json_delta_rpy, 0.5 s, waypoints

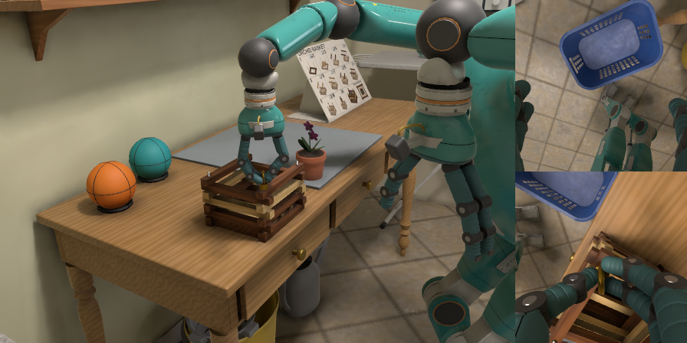R 547 112 150, 1 -2 -100, 100 7 1, 1, tips 0 -10 144, 12 8 144, -12 9 146. L 310 424 219, 0 0 -100, 56 -83 0, 126, tips 0 75 145, 12 -74 147, -12 -74 147. Base. Camera 477 954 514, 9 -92 -39, -100 -7 -5

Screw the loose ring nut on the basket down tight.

{"right": {"position": {"x": 6.2, "y": -2.6, "z": 0.2}, "rotation": {"roll": 1.2, "pitch": -0.4, "yaw": -68.5}, "grip": 0.00, "thumb": {"thumb_x": 0.0, "thumb_y": 6.1, "thumb_z": -1.9}, "index": {"index_x": 0.0, "index_y": -4.4, "index_z": -0.6}, "middle": {"middle_x": 0.0, "middle_y": -5.0, "middle_z": -1.0}}, "left": {"position": {"x": 0.0, "y": 0.0, "z": -0.2}}}
